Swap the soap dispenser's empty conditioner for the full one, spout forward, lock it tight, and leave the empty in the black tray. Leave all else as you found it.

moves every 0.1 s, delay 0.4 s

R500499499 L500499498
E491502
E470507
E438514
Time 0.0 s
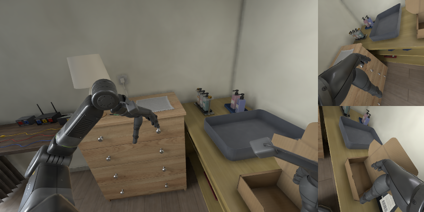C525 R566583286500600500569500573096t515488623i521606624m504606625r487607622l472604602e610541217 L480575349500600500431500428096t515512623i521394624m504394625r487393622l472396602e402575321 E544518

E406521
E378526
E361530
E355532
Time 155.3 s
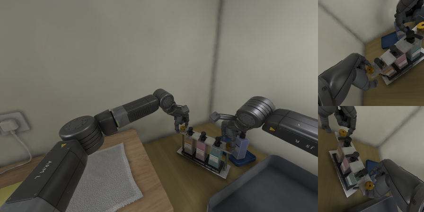C524 R565594354500600500512500599032t510512624i515574625m506543574r490540566l478539559e601555260 L525594382500600500426500433028t514481624i514419626m507456574r490460566l478461559e440555325 E525514

R499499499500488500500 L500499499501488500500i499498500
Rt499499500 L500499499501494500500
L500499499500498500500
hold
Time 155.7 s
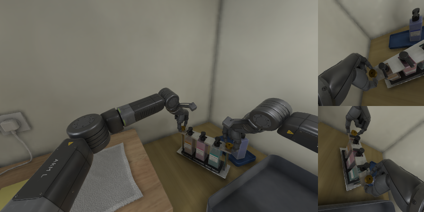C524 R568594350500600500487500599024t516520624i515574625m506543574r490540566l478539559e606558256 L525594387500600499445500416024t515481624i516427625m507456574r490460566l478461559e445553325 E525514

hold
hold
hold
hold
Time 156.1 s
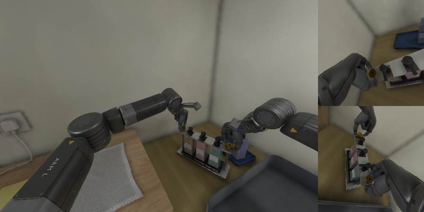C524 R568594350500600500480500598025t515519624i515574625m506543574r490540566l478539559e606558256 L526594387500600500452500412025t515481624i515426625m507456574r490460566l478461559e446552325 E525514

R499499499 L499499498
Le502497500
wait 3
R500498499500499500500t500503500i500497500 L501499499t500498500i500502500
R500498500500498501500t500505500i500495500 Lt500496500i500504500
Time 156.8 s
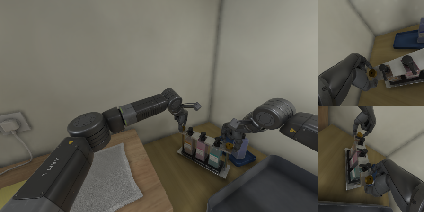C524 R567594350500600500480500598025t515519624i515574625m506543574r490540566l478539559e606558256 L525595387500600500452500412025t515481624i515426625m507456574r490460566l478461559e445552325 E525514

Ri500495500 L501498498t500496500
R500499499500500500500t500504500i500495500 L500498498500501500500t500496500i500504500
R500499498501504500500t500504500i500495500 L500498499500504500500t500497500i500504500
R500499498501508500500t500504500i500495500 L500499499500507500500t500497500i500504500
R500499499500512500500t500504500i500495500 L500499499500511500500t500497500i500504500
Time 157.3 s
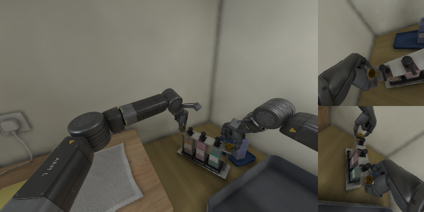C524 R567594350500600500479500598021t515521624i515572625m506543574r490540566l478539559e606558256 L526595387500600500452500412022t515479624i515427625m507456574r490460566l478461559e446552325 E525514

R499498499500514500500t500503499i500496499 L499499499500515500500t500497500i500499500
R500498499500516500500t501513497i501487496m500500498r500500498l501500499 L499499499500517500500t499497500i500499500
R500499499500517500500t503522493i503478492m500500497r500500497l501500497 L500499498500517500500t499501500i500501500
R500499499500517499500t504526491i504476490m500500497 L500498498500516500500t500493498i501509498m500500499r500500499
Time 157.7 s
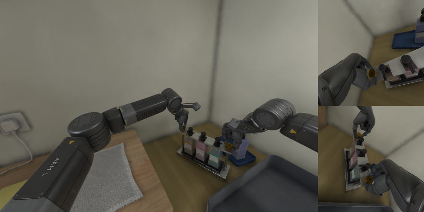C524 R568594350499600501484499599014t515526624i515567626m506543574r490540566l478539559e606558256 L526594387500600500447500415016t515475624i515431625m507456574r490460566l478461559e445552325 E525514

R500498499500517499500t504526491i504475490m500500497r500500497 L500499499500516500500t501489497i502513497m500500497r500500497l501500497
R500498499500516500500i504476491m500500497r500500497l501501498 L500499499500516500500
R500498499500516500500m500500497l501501498 L500498498501517499500t500490498m500500497r500500497
R500498498500516500500m500500497r500500497l500501498 L500498498500516500500m500500497r500500497l501500498
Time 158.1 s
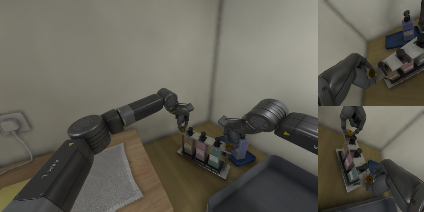C524 R568594350500600501509500600012t514527624i515565625m506544572r490540564l479539557e605555257 L526594387500600499427499431015t515474624i515432625m507456574r490460566l478461559e445555326 E525514

R500498499500515500500 L500498499500515500500m500500497l501500498
R500498499500511500500m500500497r500501497l500500498 L500499499500511500500m500500497r500500497l500500498
R500498499500507500500 L500499498500507500500m500500497r500500497l500500498
R500498499500504500500t506525492m500500497r500501498l500501498 L500499498500504500500m500500497l500500498
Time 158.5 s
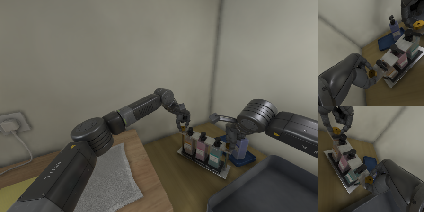C524 R567594350500600500532500595011t514528624i515564625m507544569r490540561l479540555e602553259 L526594387500600500413500450012t517472624i516434625m507456571r490460562l479461556e447558326 E525514

Lm500500497r500499498l500499498
Lt498490497m500500497r500499498
Rt506525491m500501499r500501499l500501499 Lt498489497i501511497m500499498l500499499
Rt505520494i503482494 Lt499491498i501509498
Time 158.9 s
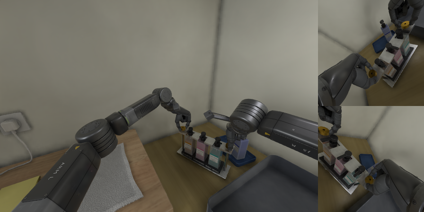C524 R567594350500600500545500589011t513528624i515564625m507544566r490541558l479540553e600553261 L526594387500600500407500462012t517472624i516435625m507456567r490460559l479461554e449559326 E525514

Rt502507499i501494499 L500498499t500497499i500503499m500500501r500500501
R500497499t500499500i500501500m500499501r500499501l500499501 L500497499t501501500i501499500l500501501
Rt500499500i500501500 Lt500501500i500499500
R500497498t500499500i500502500 L500497499t500502500i500498500
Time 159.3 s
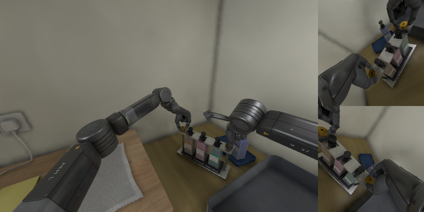C524 R567594350500600500546500589012t514528624i515564625m507544563r490542556l478542551e600553261 L526595387500600499407500464012t516472624i515435625m507455563r490459557l479460552e449559326 E525514

R500497498t500498500i500502500 L500496498t500502500i500498500
R500496498t501495500i500505500m500500501r500500501l501500501 L500495498t499507500i500494500m500500502r500500501l500500501
R500492499t501490500i500511500m500500505r500500504l500500503 L500490498t499512500i500488500m500501505r500501504l501501502e503493499
R500487499500499500500t501489500i499512500m500500506r500499504l500499503 L500484499500498500500m500500506l501500505e504489499
R500482499500494500500m500500506r500500506 L500480498500491500500t499507500m500500506r500501503
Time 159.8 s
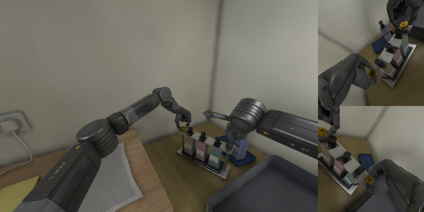C524 R567594350500600500546500589015t513525624i516567626m507543564r490541557l478541552e600552261 L526594387500600500407500464015t517474624i515433625m507456565r491459558l478460553e449559326 E525514

R500479498500488500500t501496500m500500505l500500502 L500480498500484500500m499500505r500500502
R501480498501484500500i500501500m500500504l501500502 L500482498501480500500r500500502l500500502
R501484499501482500500r500500502 L500485499501479500500l500500502
R500487499500483500500l500500502 L500488499500480500500m500500501r500500502
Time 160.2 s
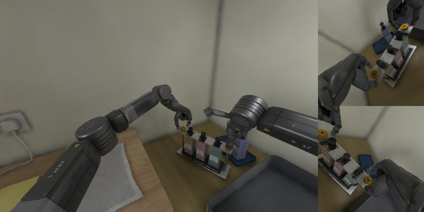C524 R567590350500600500545500589031t514515625i515578626m507543569r490540561l478540555e600550261 L526589387500600499408500461031t516485624i515421625m507457570r491460562l479461556e449555325 E525514

R501489499500486500500l500500502 L500489499500482500500l500500501
R500492499500490500500 L500492498500487500500r499500502
R500494499500493500500l501499502 L500494498500491500500
R500497498500496500500
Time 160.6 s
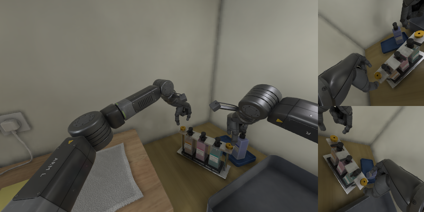C524 R567583350500600501526499597034t515513624i515580626m507543574r490540565l479540557e602549259 L526583387500600500420500440033t515487624i515420625m506457574r491460564l479461559e446551325 E525514

hold
hold
hold
L500498499t500501501i500498501m500500501
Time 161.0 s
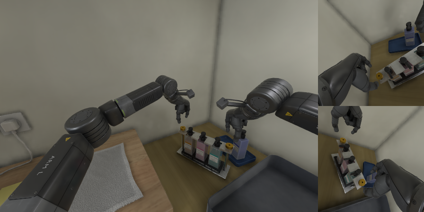C524 R567580350500600500510500599034t515513625i515580626m507543574r491540566l479540559e603549258 L526580387500600500434500425033t515487624i515420625m506457574r490460566l479461560e446548325 E525514

Lt500506501i501492501m500499511
Lt500515501i504485501m499489532
Lt500521499i506479499m499460547
Lt500519498i506485499m500440539
Li505489498m501452519
Lm501470503
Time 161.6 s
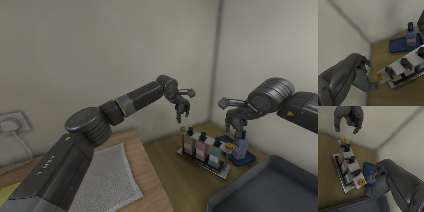C524 R568580350500600500509500600034t515513625i515580626m507543574r491540566l479539560e603549257 L526580387500600500435500424039t515490625i516415626m506457581r490460566l479461560e446548324 E525514

Lt500502499
hold
hold
Ri500501500m500500501
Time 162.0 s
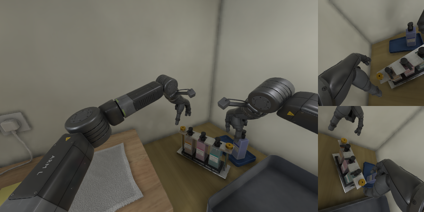C524 R568580350500600500509500600034t515513625i515580626m507543574r491540566l479539560e603549257 L526580387500600500435500424096t515511623i523395625m506401626r490460566l479461560e446548324 E525514

Rt500494501i502508501m499501512
Rt500485501i505517501m498514534
Rt500479499i507522499m499544548
Rt500481497i506517497m500558538
Ri505509498m501543518
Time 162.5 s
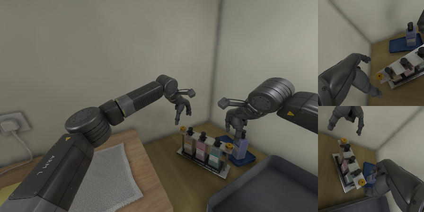C524 R568580350500600500509500600034t515513625i515580626m507543574r491540566l479539560e603549257 L526580387500600500435500424096t515512623i524394624m506394626r490460566l479461560e446548324 E525514

Rt500494499m501527502
hold
hold
hold
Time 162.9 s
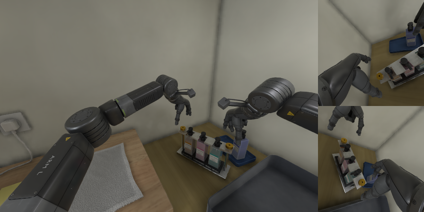C524 R568580350500600500509500600083t515493624i521603625m505579623r491540566l479539560e603549257 L526580387500600500435500424096t515512623i524394624m506394626r490460566l479461560e446548324 E525514

hold
Rt500510502i500495501m500495500 Lt500490502i500504502m500504500
Rt500515502i500490501m500490500 Lt500484501i500510501m500510499
Rt500516501i500488500m501488500 Lt500483501i500512501m500511499
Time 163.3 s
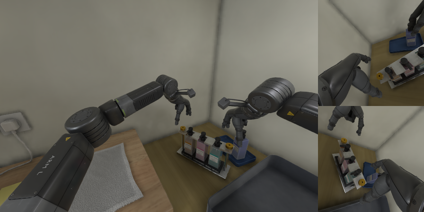C524 R568580350500600500509500600096t515488623i524605625m506606625r491540566l479539560e603549257 L526580387500600500435500424096t515512623i524394624m506394626r490460566l479461560e446548324 E525514

Rt500511500i500493499m501488500 Lt500487500i500510500m501511500
Rt500510500i500493499m500488500 Lt500488500i500510499m501512500
Rt500512500i500489500m500488500 Lt500487500i500511499m500513500
Rt500512500i500488500m500488500 Lt500494500i500511500m500512500
Rt500504500i500488500m500489500 Lt500496500i500512500m500512500
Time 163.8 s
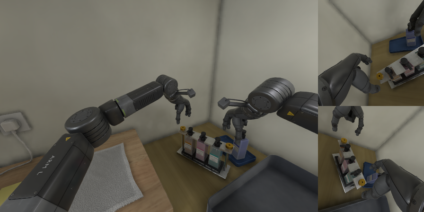C524 R568580350500600500509500600076t515503625i524593626m506595625r491540566l479539560e603549257 L526580387500600500435500424077t515496624i523405626m506404625r490460566l479461560e446548324 E525514

Rt500502500i500495500m500495500 Lt500498500i500506500m500505500
Rt500502500i500495500m500496500 Li500505500m500505500
Lt500501500i500501500m500501500
Rm500497500l500500499 Lt500493499i500504500m500505499r500499499l500500499
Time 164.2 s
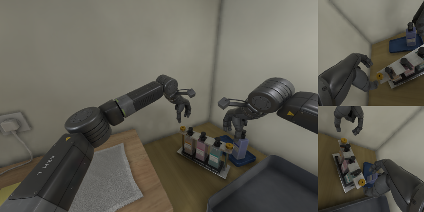C524 R568580350500600500509500600051t515516625i524581625m506581625r491540566l479539560e603549257 L526580387500600500435500424051t515484624i523418625m506418625r490460566l479461560e446548324 E525514

Rm500499500 Lt500498500i500501500m500501500r500499500l501500500
Rt500501500 Lt500491499i500504499m500504499r500499499l500500499
Rm500501500 Lt500502501i500499501m500499501r500500501l500500501
Li500499500
Rl500500501
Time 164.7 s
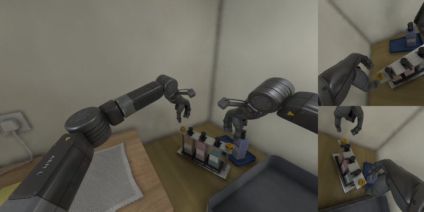C524 R568580350500600500509500600043t515518625i524575625m506575625r491540566l479539560e603549257 L526580387500600500435500424043t515483624i523425625m506425625r490460566l479461560e446548324 E525514

Lt500502500m500499500
R500500499500499500500 L500500498500498500500
R500502499500496500500 L500502498500495500500
R500505499500492500500 L500504499500491501500e504495499
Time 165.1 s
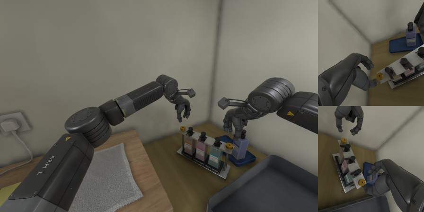C524 R568580350500600500509500600042t515518625i524575625m506575625r491540566l479539559e603549257 L526580387500600500435500424039t515480624i523426626m506426625r490460566l478461560e446548324 E525514

R500508499500490500500 L500506499500488501500
R500509499500491500500 L501507498501488500500
R500508499501493500500 L500509498501491500500
R500508498500496500500 L499508499500494500500
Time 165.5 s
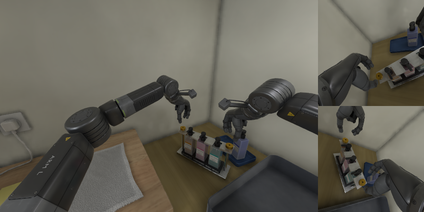C524 R568581350500600500503500600042t515518625i524575625m506575625r491540566l479539560e604550257 L526582387500600499440499420042t515482624i523425625m506425625r490460566l478461560e447547324 E525514

R500508498 L500508499
R500508499 L500508499
R500508499 L500508499
R500509499 L499509499
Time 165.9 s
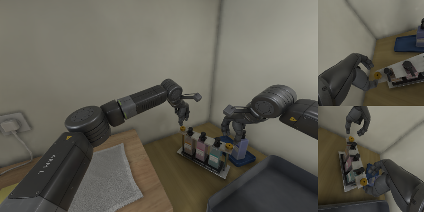C524 R568585350500600501493499600042t515518625i524575625m506575625r491540566l479539560e604553257 L526585387500600500451500413042t515482624i523425625m506425625r490460566l478461560e447547324 E525514

R500510499 L500510498
R500511499 L500511498
R499510498 L500510499
R499508498 L500508499
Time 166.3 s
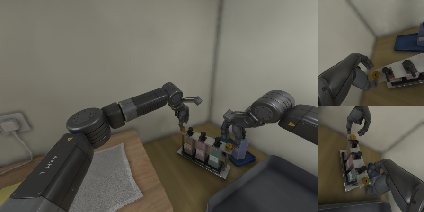C524 R568590350500600500492500600042t515518625i524575625m506575625r491540566l479539560e605555257 L526589387500600500452500412042t515482624i523425625m506425625r490460566l478461560e446549325 E525514

R500504499 L500504499
hold
hold
hold
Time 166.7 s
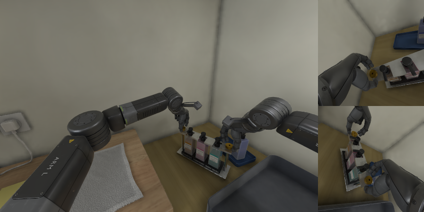C524 R567594350500600500492500600042t515518625i524575625m506575625r491540566l479539560e606558256 L526594387500600500452500412042t515482624i523425625m506425625r490460566l478461560e446551325 E525514

hold
Rt500505500i500495500m500496500 L499498499t500495500i500503500m500505500
R501498499m500495500 Lt500494500i500504500
Rt500506500i500495500m500495500 Lm500505500
Rt500505500i500495500m500495500 Lt500495500i500504500m500505500
Rt500505500i500495500m500495500 Lt500496500i500504500m500505500
Rt500505500i500495500m500495500 Lt500496500m500505500
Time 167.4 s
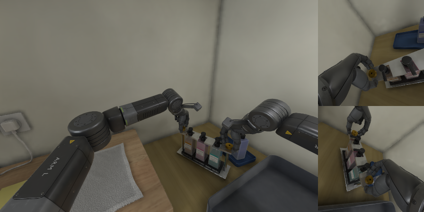C524 R567595350500600500492500600038t515520625i524573625m506574625r491540566l479539560e606558256 L526595387500600500452500412038t515480624i523426625m506427625r490460566l478461560e446551325 E525514

Rt500500499i500494500m500495500 L500498499500504500500t500496500i500504500m500501500
Ri500495500m500495500 L500498499500508500500t500495500i500504501
Ri500499500m500495500 L500499499500512500500t500500499
Rt500510498i499496498m500497498l500500499 L500499498500514500500t500499499i500499500m500502499
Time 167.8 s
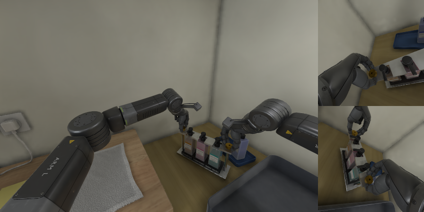C524 R568595350500600500493500600026t515525625i524566626m506567625r491540566l479539560e606558256 L526594387500600500452500412027t515474625i523432625m506433626r490460566l478461560e446551325 E525514

Rt502526492i498489496m499491495r499500498l500500498 L499499499501516500500t501484495i499506498m500509497r500500498l501500498
Rt503532489i498485495m499488494r500500497l501500497 L499499499500517499500t503468488i498514495m499515494r500500497
L500498499500517499500t504460481i498520492m499520491l501500497e502504501
Rm500487494r500500497l501501497 L501498499500517500500r500500497l501500497
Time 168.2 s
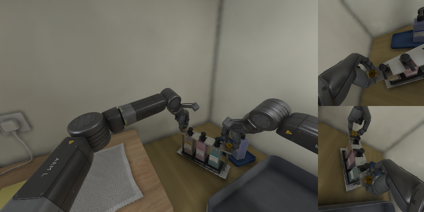C524 R568595350500600500493500600024t515524624i524563626m506563626r491540566l479539560e606558256 L526594387500600500441499419024t516473625i524435626m506433626r490460566l478461560e445553325 E525514

Rt503530489i497486495r500500497 L501498499500517500500t502462481r500500497
Rt503530488i497485494l500500498 L501498499500517500500m499519491l500500498
R500499499t503531487m499486493r500500497l500500498 L501498499500515500500r500500497l500500498
Rt503533486i497484494m499485493l500500498 L501498498500514500500l500500498
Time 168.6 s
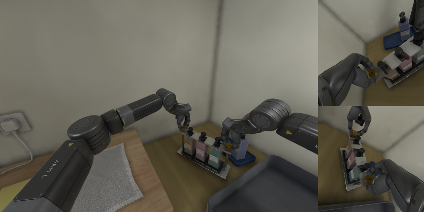C524 R568594350500600500493500600019t515528624i524562625m506563625r491540563l479539557e606558256 L526594387500600500423500436018t518469624i524436625m506435625r490460564l479461558e445555326 E525514

Rt503534486i497483494m499484493r500501497l500501498 L501498498500511499500
Rt503534485i497483493l500501498 L501498498500508499500t501462481r500499497l500499498
Rt504538482i497481492m499482491l500501498
Rt504539482i496481492r499501499
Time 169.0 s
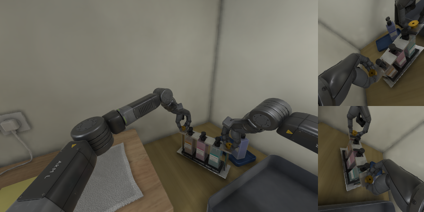C524 R568594350500600500493500600019t516528624i524562625m507563625r490540560l479540555e606558256 L525594387500600500412499453018t518469624i525437625m506435625r490460561l479461555e447557326 E525514

Rr499501499l500501499 Lr500499499l500499498
hold
L501498498501501500500
Rr500502499 L501498498501503500500r500499499
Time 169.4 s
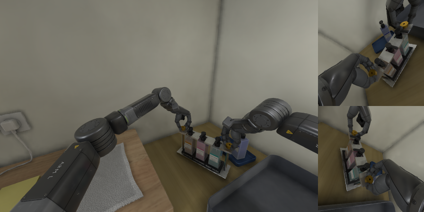C524 R568594350500600500493500600019t516528624i525561625m507563625r491541557l479541552e606558256 L525594387500600500407500463018t518469624i525437625m506435625r490459558l478460553e448558326 E525514

L501498499500506500500
L501498499500510500500
L502498498500512500500
L502498498500512500500
L501498498500511500500
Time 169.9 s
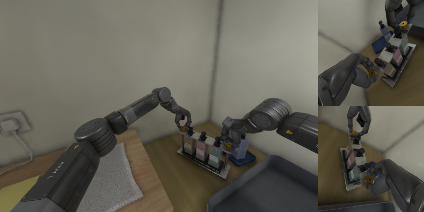C524 R568594350500600500493500600019t515528624i524562625m507563625r490542556l478542551e606558256 L525594387500600500406501465018t518469624i525437625m506435625r490458557l478459551e448558326 E525514

L501498498500509500500
L502498498500506500500t499462481r499499499l500499500
L502498498500504500500
hold
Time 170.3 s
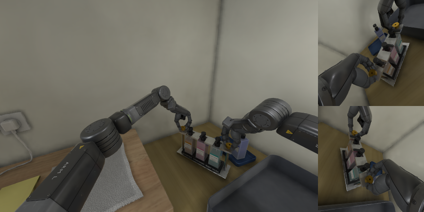C524 R568594350500600500493500600019t515528624i524562625m507563625r490543556l478542551e606558256 L525594387500600500402500481018t518469624i525437625m506435625r490458556l478459551e455558326 E525514

hold
R500499499501503500500
R500499499501507500500
R501499499500512500500
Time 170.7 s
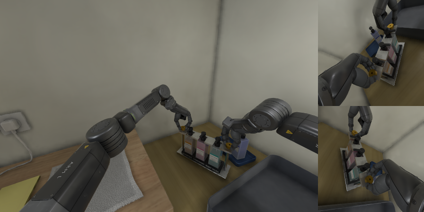C524 R568594350500600500493500600019t515528624i524562625m507563625r490543556l478542551e606558256 L525594387500600500401500489018t518469624i525437625m506436625r490457556l478458551e457558325 E525514

R501499499500514500500
R501499499500515500500
R501499499500516500500t508539481m497480490
R501499499500517500500
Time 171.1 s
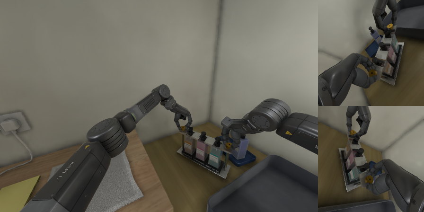C524 R568594350500600500500500600019t514528624i524561625m507563625r490543556l478542551e605557257 L525594387500600500401500489018t518469624i525437625m506436625r490457556l478458551e458558325 E525514

R502499499501517500500 Lt498462481
R502498499501516500500t511538482m502483492
R502498500500516500500
R502499500500517500500
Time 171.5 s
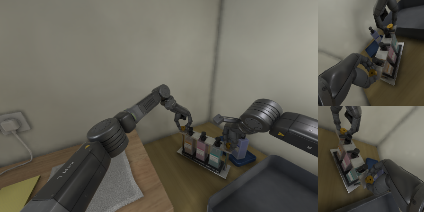C524 R567594350500600500521500598018t511529624i524561625m505563625r490543556l478542551e603555258 L526594387500600500401500489018t518469624i525437625m506436625r490457556l478458551e458558325 E525514

R501499499500517500500
R501498499500513500500
R501498499500508500500
R502499499500506500500
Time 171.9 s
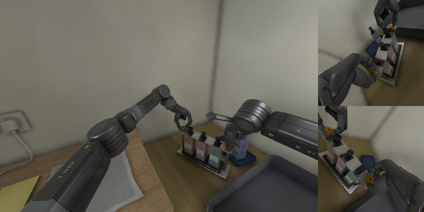C524 R568594350500600501541499591017t511529623i525561625m503561624r490543556l478542551e601554260 L526594387500600500401500489018t518469624i525437625m506436625r490457556l478458551e458558325 E525514

R502499499500506500500t513538482i496481492m502483491 Lt497462481i496517494
R501499499500506500500
R501499499500506500500
R501499499500506500500
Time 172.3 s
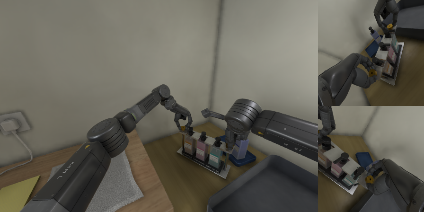C524 R568594350500600501556499583017t511530623i525561625m503562624r490543556l478542551e598553263 L526594387500600500401500489018t518469624i525437625m506436625r490457556l478458551e458558325 E525514

R501499499500506500500t514538482i494480492
R501499499500506500500
R501499499500499500500 L500499498
hold
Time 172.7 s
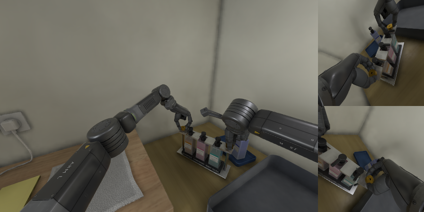C524 R568594350500600501563499577017t511530623i526560625m505562625r490543556l478542551e596552264 L526594387500600500401500489018t517469624i524437625m506436625r490457556l478458551e458558325 E525514

hold
L501499499
Rt513538481i495479490 Lt497462481i497518493
L500499498
